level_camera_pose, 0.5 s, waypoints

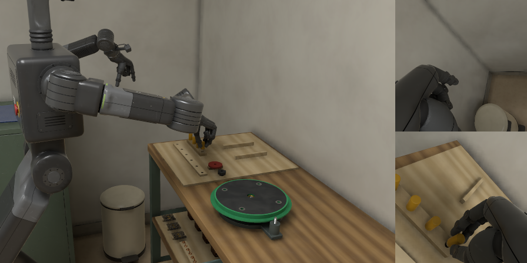R 37 611 1510, 0 100 0, 82 0 58, 8, tips 14 35 125, 24 59 127, 6 57 125, -9 40 64, -21 39 57. L -311 447 1828, 0 100 0, -49 0 -87, 72, tips 15 12 123, 16 -106 124, 6 -44 74, -10 -40 66, -21 -39 59. Base. Camera 668, 1 35 94, 100 -3 0
R509653628500600500582500558008t500500500i500500500m500500500r500500500l500500500 L422612707500600500451500413072t500500500i500500500m500500500r500500500l500500500 B500500500

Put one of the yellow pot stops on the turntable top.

R516635615500600500587500549000t501506498i499494498m500498499r499501497l500501498 Lt500500501i499499500
